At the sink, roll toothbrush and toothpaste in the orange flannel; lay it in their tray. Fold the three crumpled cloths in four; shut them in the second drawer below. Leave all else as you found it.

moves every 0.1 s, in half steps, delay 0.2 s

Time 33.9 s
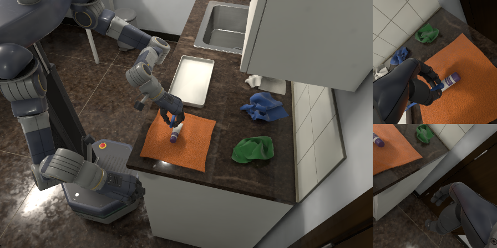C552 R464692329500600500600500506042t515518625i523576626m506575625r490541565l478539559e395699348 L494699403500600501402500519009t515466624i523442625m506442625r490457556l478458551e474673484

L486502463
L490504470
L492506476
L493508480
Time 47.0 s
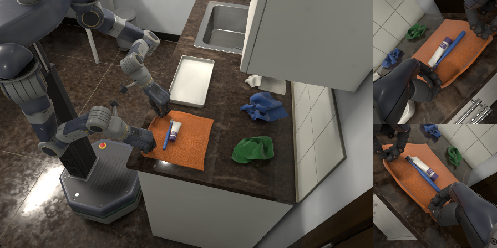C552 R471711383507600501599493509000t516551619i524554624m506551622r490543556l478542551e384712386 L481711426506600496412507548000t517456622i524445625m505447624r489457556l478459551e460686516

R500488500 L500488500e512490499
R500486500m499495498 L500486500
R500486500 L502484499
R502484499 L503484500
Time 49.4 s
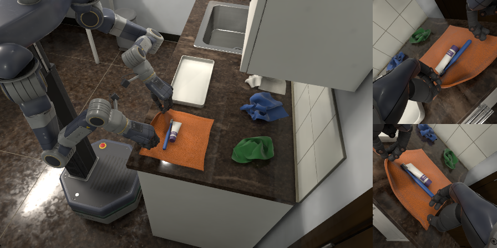C552 R472703383507600500599493507017t515530624i524563626m506563625r490540566l478539560e391710375 L484703426506600496412507548000t517456622i524445625m505448624r489457556l478459551e465682514

R492504503t500499500i500502500m500501500
R494504502t500494500i500506500m500506500
R494504502t500498500i500501500m500501500
R494504502t500493500i500506500m500506500
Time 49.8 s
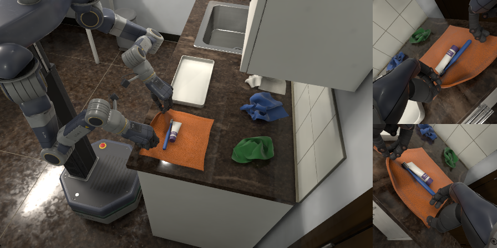C552 R471705383507600500600493506025t515527625i524567626m506567625r490540566l478539560e389711378 L484703426506600496412507548000t517456622i524445625m505448624r489457556l478459551e465682513

R496504501500502500500
R496506501m500504500
R496508501
R496510501
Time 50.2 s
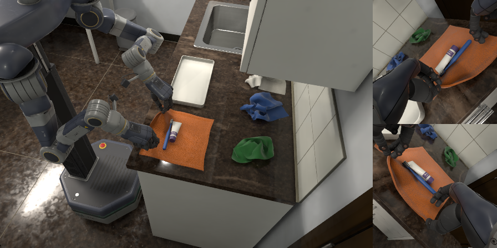C552 R470706383507600500600493505037t515521625i524573626m506573625r490540566l478539560e388711380 L484703426506600496412507548000t517456622i524445625m505448624r489457556l478459551e465682514

R496514501
R496514501
R496514501
R497512500
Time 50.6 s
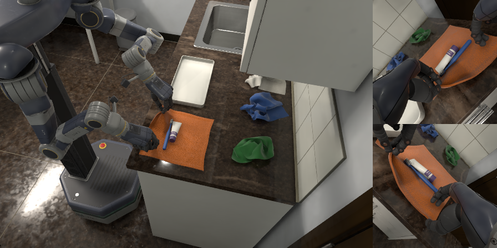C552 R470709384507600501600493505039t515520625i524574626m506574625r490540566l478539560e385712384 L484703426506600496412507548000t517456622i524445625m505448624r489457556l478459551e465682514

R498510501
R498506501
hold
hold
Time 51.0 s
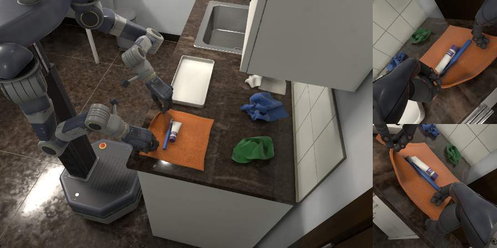C552 R470711384507600500600493505039t515520624i524574626m506574625r490540566l478539560e383712388 L484703426506600496412507548000t517456622i524445625m505448624r489457556l478459551e465682514

hold
Rt501503500i500499500m500499500
R501502502t500504500i500496500m500496500
R503502500t501506499i499497499m500498499r500500499
R504502502t501511498i499495499m500496499r500500497l501500498
R506500501t501517496i499493498m500494498
Rt501515496i499493498m500493498r500500497l501500497
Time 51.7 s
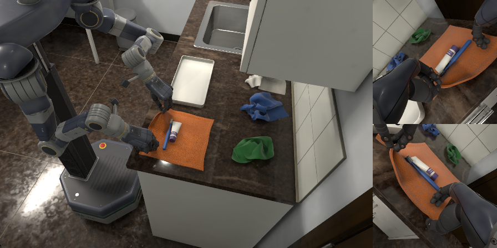C552 R470711384507600500600493505034t515522624i524571625m506571625r490540566l478539560e383712387 L484703426506600496412507548000t517456622i524445625m505448624r489457556l478459551e465682514

R503500500t501511497i500494499m500494498r500500497l501500497
Ri500496500m500496499r500500497
R501498502t500503500i500497500m500497500r500500497l500500498
R503498500t500503500i500497500m500497500r500500497l500500498
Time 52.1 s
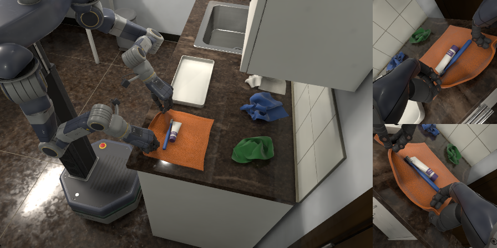C552 R471711384507600500600493505009t516539620i523563623m506564623r490540562l479539556e384712386 L484703426506600496412507548000t517456622i524445625m505448624r489457556l478459551e465682514

R503500500t500503500i500496500m500497500l500500498
R503500500t500504500m500497500r500501497l500501498
R503498500t500504499i500496499m500497500l500501498
R503498500t500505499i499496499m500496500
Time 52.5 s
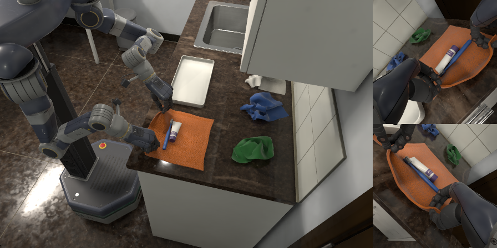C552 R472711384507600500600493505003t517542620i523560624m506561623r490540559l479539554e385712385 L484703426506600496412507548000t517456622i524445625m505448624r489457556l478459551e465682514

R502500503i499495499r499501499l500501499
R502500503t500506498m500497499
R503500500i500494499m500496499r499501499l500501499
R503500500t500507498r500502499l500501499
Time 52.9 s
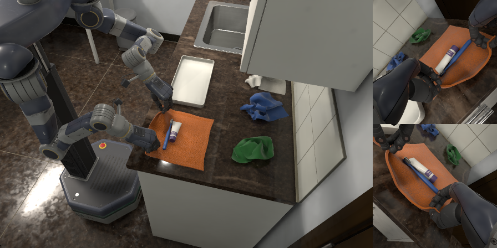C552 R473711384507600500600493505000t516543621i523559624m506558623r490541557l479540552e385712384 L484703426506600496412507548000t517456622i524445625m505448624r489457556l478459551e465682514

hold
Rt500508497i499494498m499496498
Rt500509497i499493498m499495498
hold
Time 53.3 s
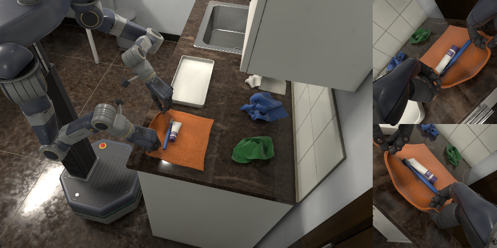C552 R474711384507600500600493505000t516543622i523557625m506557623r490543556l478542551e386712383 L484703426506600496412507548000t517456622i524445625m505448624r489457556l478459551e465682514

hold
hold
Rm500495498
hold
Rt500510496
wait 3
R499494498
R499488498
R499484498i498493497
R499480498
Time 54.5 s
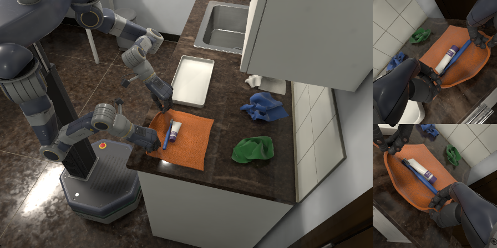C552 R474710384507600500600493505000t516543622i524557625m506556624r490543556l478542551e387712382 L484703426506600496412507548000t517456622i524445625m505448624r489457556l478459551e465682514

R500476497 L499498498
R500476497
R502478496 L500498500
R502480496 L500496500
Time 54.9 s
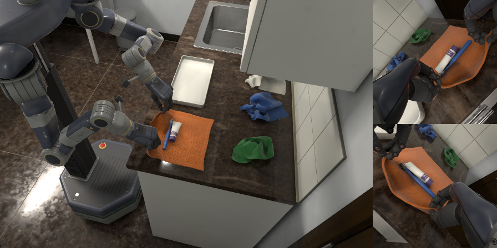C552 R474707383507600500600493505000t516543622i523557625m506556624r490543556l478542551e390711377 L484703426506600496412507548000t517456622i524445625m505448624r489457556l478459551e465682513

R504480495 L503492500
R506480495 L504490499
R511482494 L509486498
R515482493 L513482497
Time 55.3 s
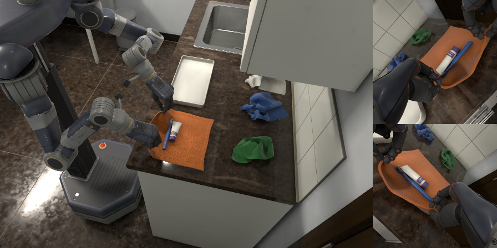C552 R476702382507600500600493505000t516543622i523557625m506556624r490543556l478542551e394709372 L485701425506600496412507548000t517456622i524445625m505448624r489457556l478459551e466681513

R515484493 L516482498
R515488496e519488473 L516484498
R516490495 L515488496
R516490495 L516492495
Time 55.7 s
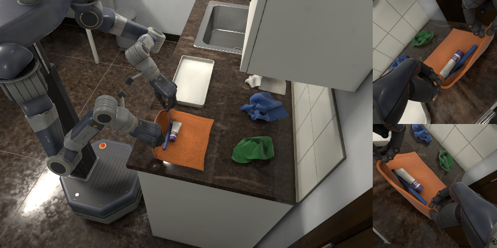C552 R479698381507600500600493505000t516543622i523557625m506556624r490543556l478542551e400707366 L488698425506600496412507548000t517456622i524445625m505449624r489457556l478459551e467679512

R518492497 L518494497
R519494498 L520494497
R520496497 L520494497
R519498495 L518496497
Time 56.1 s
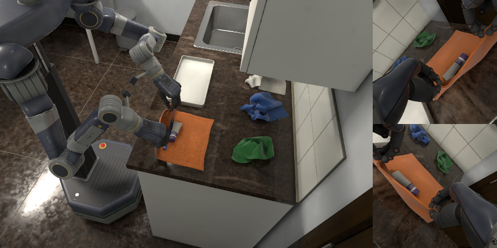C552 R483696380507600500600493505000t516543622i523557625m506556624r490543556l478542551e404704362 L493696424506600496413507548000t517456622i524445625m505449624r489457556l478459551e469678511

R519500495 L519500495
R519502495 L520504497
R519506495 L520506497e504494502
R519508498 L520508497
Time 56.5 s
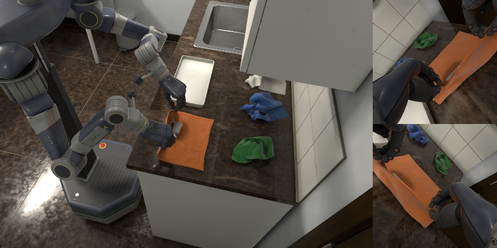C552 R488697379507600501600493505000t516543622i523557625m506556624r490543556l478542551e407703360 L498696423506600496412507548000t517456622i524445625m505449624r489457556l478459551e470677510

R519510498 L518510497
R518510497 L515512496
R515512496 L513512497
R513514497 L514514499
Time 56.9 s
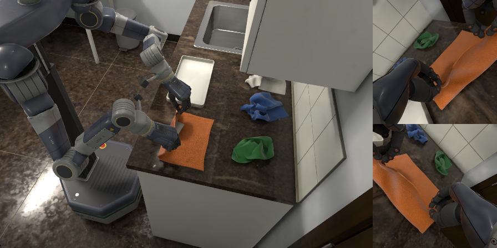C552 R493699378507600500600493505000t516543622i523557625m506556624r490543556l478542551e409702359 L502699422506600496413507548000t517456622i524445625m505449624r489457556l478459551e470676510

R513516497 L513516497
R513516497 L512516499
R510514500 L507514500
R506510501 L504510499
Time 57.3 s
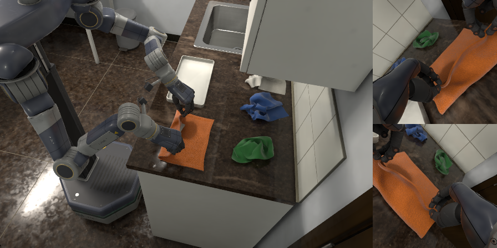C552 R497702377507600500600493505000t516543622i523557625m506556624r490543556l478542551e409702359 L506702421506600496413507548000t517456622i524445625m505449624r489457556l478459551e470677510

R503506500 L502504499
hold
hold
hold
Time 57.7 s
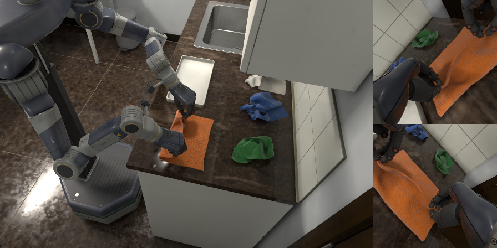C552 R498704377507600500600493505000t516543622i523557625m506556624r490543556l478542551e409702360 L507704421506600496412507548000t517456622i524445625m505449624r489457556l478459551e469678510

hold
R497500500500500503500 L498502501501500502500
R500504500499500506500 L501506502504500505500
R500508500499500508500 L501508502504500509500
R502508499500500510500 L501508502504500509500
R502508499500500510500 L503510500504500509500
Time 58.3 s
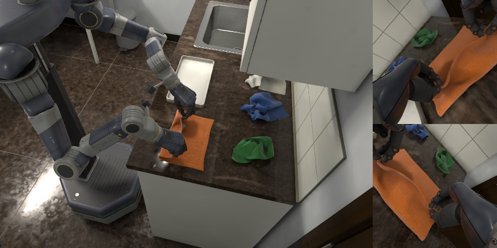C552 R498705376505600500600495505000t516543622i523557625m506556624r490543556l478542551e410702359 L507705421504600498412505548000t517456622i524445625m505449624r489457556l478459551e469678509

R500510500498500511500 L503510500504500509500
R500508500499500508500 L500508500506500508500
R500506500499500506500 L501504502504500505500
L498502501
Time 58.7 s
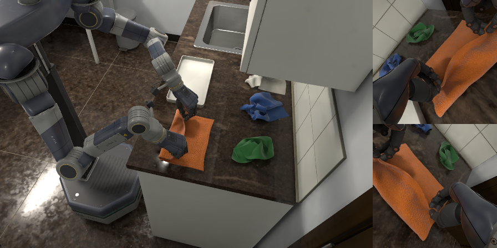C552 R498707376496600500600504505000t516543622i523557625m506556624r490543556l478542551e413700358 L508707421496600501412496548000t517456622i524445625m505449624r489457556l478459551e471677508

hold
R498498501500500500500
hold
Rt500508497i499494498
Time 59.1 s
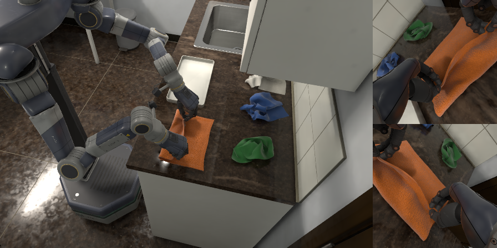C552 R499708376494600499600506505000t516543622i523557625m506556624r490543556l478542551e414699358 L508708421494600503412494548000t517456622i524445625m505449624r489457556l478459551e471676507

Rt500505498i500495498m500497499 L500498500t500487494i498508496m501505497r500501502l501500501
Rt500504499i500495499m500498500 Lt499500499i499501499m501497500r500501504l501501503e506490501
R500498500t500501500i500497499m500499500r500499502l500499501 L500498500t498509501i499495500m501492501r501503507l501503506
R500496500t499494501i500502500m500504501r500499504l501498505 L501498502501500502500t498511503m501491502r500502508l501502507
R500496500t499488502i500506500m500507501r500498508l501498508 Lt498513502i500493500m501490501
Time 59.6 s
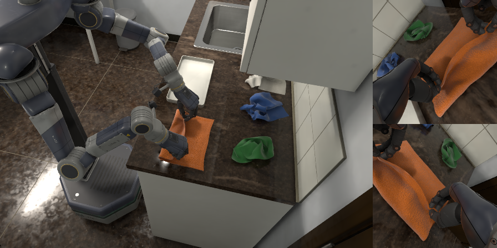C552 R499708376494600500600506505000t516543622i524557625m506556624r490543556l478542551e414699358 L508708421494600503413494548000t517456622i524444625m506448624r490458558l478459552e472676507

R503496500i500505501r500499505 L500496500t499508501i500495501m500494501r500500502
Rt499490501i500506500m500506500 L503496500i500496500r500500501l500500501
R500496500t500495500i500504500r500500502l500500502 L503496500t500503500i500497500m500497500
R500496500t500495500i500505500m500505500 L500496500i500497500
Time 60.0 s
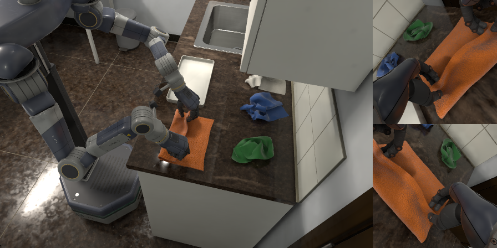C552 R499708376494600500600506505013t515533624i524562625m506562625r490541563l479539558e415699357 L508708421494600503413493548017t515469624i523438625m506437625r490460565l479461559e472675507

R501494502r500500502 L500494500t500503500i500496500m500497500
R501490502t500497500i500503500m500504500 L501490502t500503500m500498500
R502488499t500496500i500504500m500504500r500499501 L501488502t500504500i500497500m500497500
R500484497i500503500r500499501 L501484502
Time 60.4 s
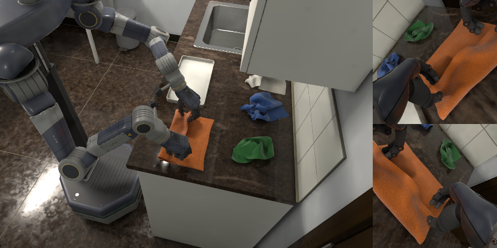C552 R500707376494600500600506505025t515527624i524567625m506567625r490541565l478539560e416698357 L509707421494600503413493548024t515472624i523434625m506434625r490460566l478461559e473674506

R500480497t500496500i500504500m500503500 L501480504t500503500i500497500m500496500
R499478498i500502500 L501478504
R497476500t500496500i500504500m500504500 L500476507t500503500i500496500m500496500
R494472499499500496500 L500474513499500498500m500498500
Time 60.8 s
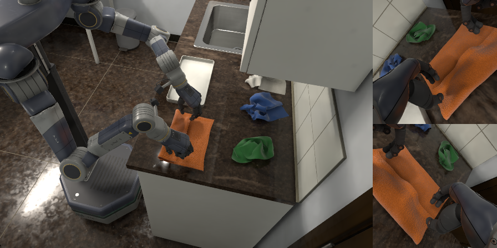C552 R501704375494600500600506505033t515523624i524571625m506571625r490540566l478539560e418697356 L510704421494600503413493548031t515476624i523430625m506430625r490460566l478461560e473673506

R489472498500502490500t500496500i500504500m500504500 L500472520498498497500t501504500i500497500m500497500
R480470497501506482500t500497500e476512498 L498470527498496494500
R476468498500506477500t500496500i500503500m500503500 L497468532497496492500t500504500i500497500m500497500
R477472500501504479500t500496500i500503500m500503500 L496472531497498492500t500503500
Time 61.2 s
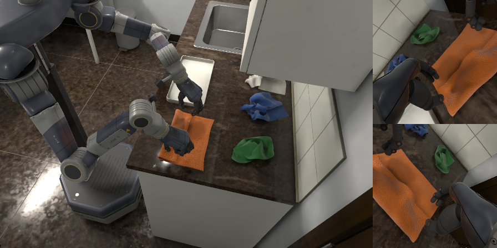C552 R500698375497600499600503505041t515519624i524575625m506575625r490540566l478539560e419696355 L510698424495600502412494548038t515479624i523427625m506427625r490460566l478461560e474671508

R483480501501504484500 L497480525496498495500m500498500
R492490499500502490500 L500488513499498498500
R498498501 L501496504
R498500501500500500500
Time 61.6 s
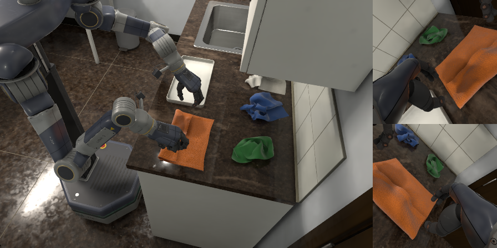C552 R496692374513599500599487500049t515515624i524579625m506579625r490540566l478539560e412700357 L510692430500600500411500546044t515483624i523424625m506424625r490460566l478461560e472671513

L497500500
hold
hold
L497498500
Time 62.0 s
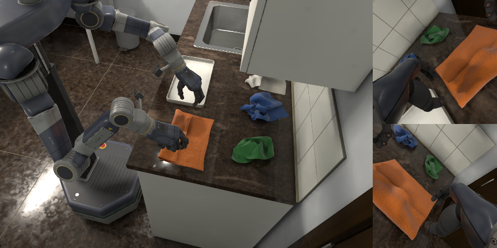C552 R496692374514599500599486500049t515514624i524579625m506579625r490540566l478539560e411700357 L511692430500600500411500545045t515483624i523424625m506423625r490460566l478461560e472671514

hold
L497498500
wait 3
Lt500501500i500498501
Lt500507501i500491502m500495501r500501505l501500501
Lt500517501i499485501m499486501r499498527l501502514
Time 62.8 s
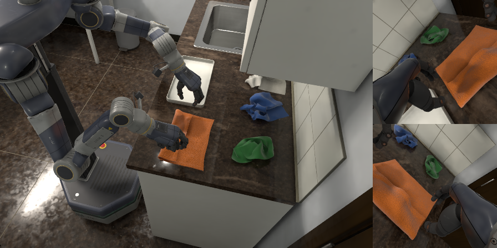C552 R496692375514599500599486500049t515514624i524579625m506579625r490540566l478539560e411700357 L510692430500600500411500545045t515483624i523424625m506423625r490460566l478461560e472671513

Lt500524500i498477499m498477501r497471551l499490538
Lt500522498i498480497m498477499r497443549l494458546
Lm499484498r499444527l492438528
Lr500461505l495449506
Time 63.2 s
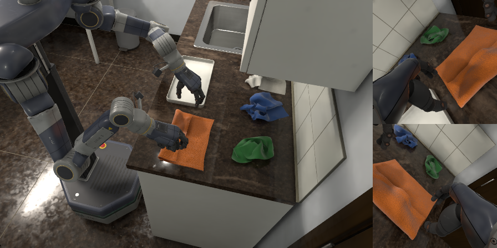C552 R496692375514599500599486500049t515514624i524579625m506579625r490540566l478539560e411700357 L510692430500600500411500545076t515499626i523407627m505409627r489457596l480463577e472671513

Li500496499r500481498l498472493
hold
Lr500496499l500495497
Ll500499499
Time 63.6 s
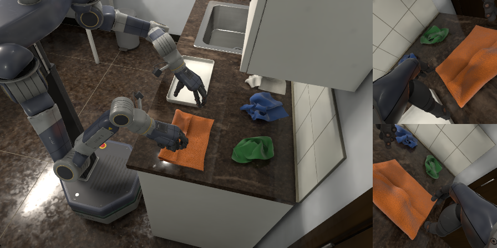C552 R496692375514599500599486500049t515514624i524579625m506579625r490540566l478539560e411700357 L510692430500600500411500545096t515512623i521398626m504393625r488397623l472401605e472671513

hold
Ll501501501
hold
hold
R496498495500498500500 L497500500l500499499
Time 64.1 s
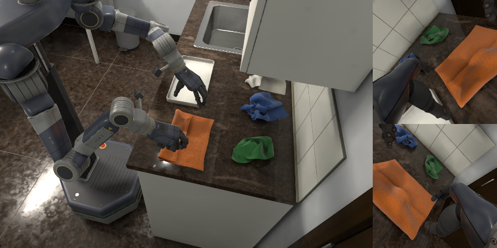C552 R496692375514599500599486500049t515514624i524579625m506579625r490540566l478539560e411700357 L510692430500600500411500545096t515512623i521395625m504393625r487393622l472396602e472671513

R495498486500492500500 L493500498
R492498476500488500500 L491498494l499498499
R489498469500484500500 L488498491
R486500463498480501500 L487498490e505494496
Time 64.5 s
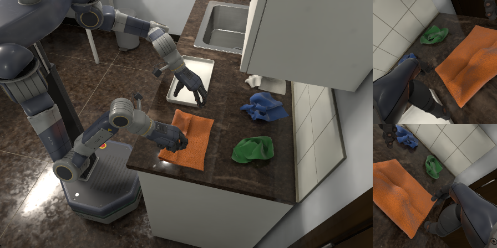C552 R496692373514599500599486503049t515514624i524579625m506579625r490540566l478539560e410700357 L510692430500600500411500545096t515512623i521395625m504393625r487393622l473398603e472671513

R486500458500476503500 L487500490t500498500i500501500m500503500r500502500l500501500
R485498454500474503500 L487500487499498498500
R482498451500472503500 L485500481t500497501m500502500r500501500l500499500
R482498451500472503500 L484502472499496496500t500498501i500499500m500503500r500503500l500503502
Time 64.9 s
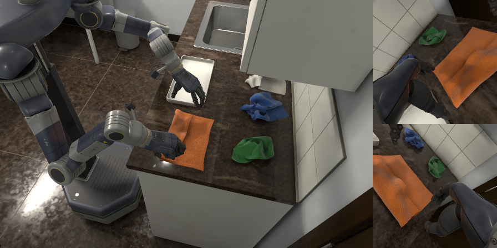C552 R493692365513599502598487518049t515514624i524579625m506579625r490540566l478539560e408699353 L508692427500600500411500545096t515512623i521396625m504394625r487394622l472396602e473670512

R481500449498470501500 L482502466498492491500t500497501i500497499m500502500r500501500l500499500
R483498448498470501500 L478504459496490491500t500496501r500504500l500504502
R484498449500472503500 L478504454494488489500t500489502i500502501m500502501r500505500l500504502
R484498452500474503500 L478508451496486488500t500497500i500504500m500505500r500503500l500501501e508500451
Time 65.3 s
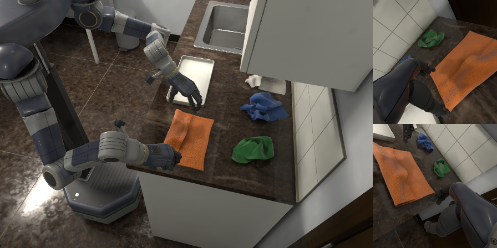C552 R490692354511599504591489539049t515514624i524579625m506579625r490540566l478539560e406696348 L505693422504600499409504542095t515508624i521399626m504398625r488397622l472398604e474671507

R484498457500476500500 L478508451495486486500t500495501m500502500r500504500l500503502e506498445
R486498463500478500500 L479508453496486485500t500491501i500505501m500503500r500503500e503500445
R487498467498480501500 L478510454495486486500t500499499i500497498m500505500r500504500l500504502e500502444
R489498473498484501500 L481510459495488486500i500501498r500504500l500503501
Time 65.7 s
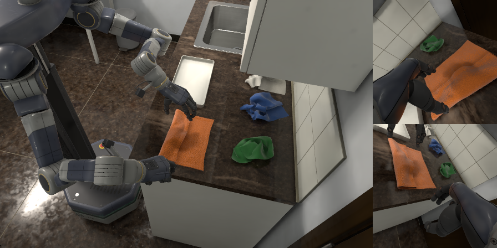C552 R486692343508599506582490557049t515514624i524579625m506579625r490540566l478539560e407692342 L501694410513599496406513532084t515502625i521405627m504401625r488401622l472400605e476672496

R493498480498488501500 L485510464496490488500t500503499m500505500r500504500l501503501
R496498491498492501500 L487512473497492490500t500498500i500502498m499504500r500504500
R497498500 L488512481497494492500t500494500i500494499m499502500l500502501
R498498504500500500500 L492512489498496494500t500487500i500499501m500504500r500502500l500502501
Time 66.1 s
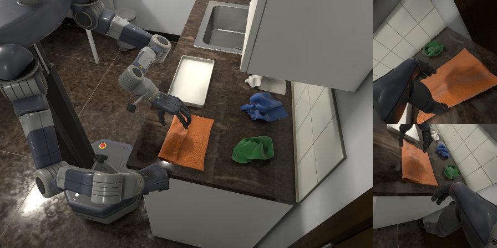C552 R484692336507600506574491567049t515514624i524579625m506579625r490540566l478539560e408688338 L497696400523597495406524523078t515500624i521408627m505406625r488406622l472406607e475672484

L494514495498500494500t500499500i500501500m500501500r500502500l500502501
L496518498t500494500i500509500m500504500
L496522498500500497500t500504500i500499499m500501500r500502500l500502501
L496520498499500496500i500501499m500501500
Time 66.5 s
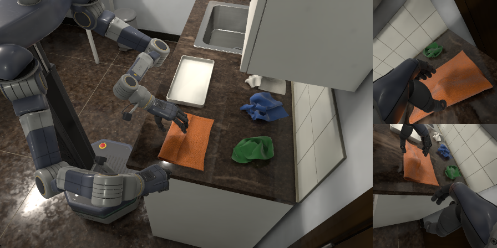C552 R484692336506600506573491568049t515514624i524579625m506579625r490540566l478539560e408687337 L496700397529596494406529520067t515491625i521406626m504410625r488409622l472408608e474674481

L497516500i500501499
R498498501 L498510501
hold
hold
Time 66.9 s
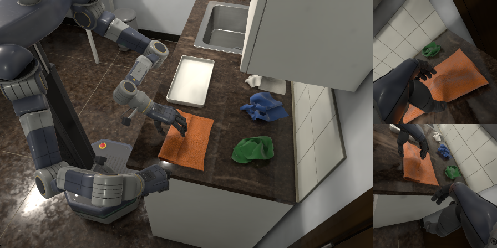C552 R484692336506600506573491568049t515514624i524579625m506579625r490540566l478539560e408688337 L495704396531595494407531520068t515494625i521410625m504412625r488411622l472410609e472676481

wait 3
R498498504 L501498504
hold
hold
Lr500499500l500499500
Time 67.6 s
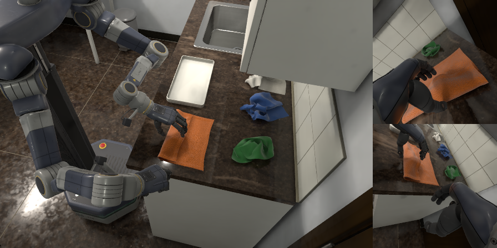C552 R484692336507600506573491568049t515514624i524579625m506579625r490540566l478539560e408687337 L496705396531595494407531520068t515494625i521411625m504412625r488411622l472410609e472676481

L498502501500500503500
L498506501501500504500t500501499i500499500m500499500
L498508501502500506500e502494499
L498510501500500507500t500502500r500499500l500498499
L498508501500500507500t500501500
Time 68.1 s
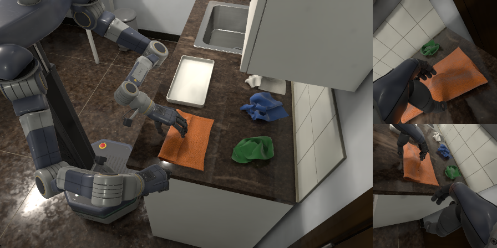C552 R484692336506600506573491568049t515514624i524579625m506579625r490540566l478539560e408688337 L496706396528596494406529520069t515495624i521411625m504411625r488410622l472410609e472677481

L498508501502500509500r499500500l500499500
L498506501502500509500
R500498503 L500504503500500507500t500499500i500501500m500501500r500501500
L501502502500500507500
